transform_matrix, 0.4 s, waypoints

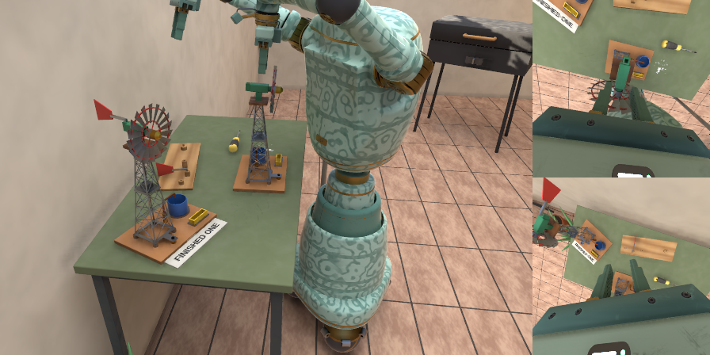R 553 -192 477, 33 6 -94, -7 -99 -9, 31. L 348 -54 390, 7 -5 -100, -56 -83 0, 32. Base. Camera 917 1000 729, -42 -75 -51, -88 48 0
right matrix: 0.943 -0.069 0.326 0.553 -0.094 -0.994 0.063 -0.192 0.320 -0.090 -0.943 0.477; gripper: 0.031
left matrix: 0.826 -0.560 0.066 0.348 -0.558 -0.828 -0.046 -0.054 0.080 0.001 -0.997 0.390; gripper: 0.032
base: 0.000 0.000 0.000

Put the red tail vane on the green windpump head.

left matrix: 0.826 -0.560 0.064 0.347 -0.559 -0.828 -0.044 -0.054 0.078 0.000 -0.997 0.432
